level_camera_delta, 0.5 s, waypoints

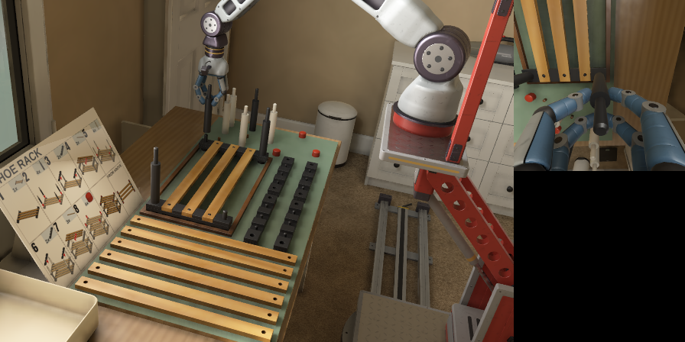R -77 664 1638, 0 100 1, -97 0 26, 18, tips 18 -16 146, 18 18 146, -18 6 142, -18 -5 142. Base. Camera 855, 5 49 87, 99 -11 0

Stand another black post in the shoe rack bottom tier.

R499505501500500500486t500518492i500473488m500487494r500514493 B500500500
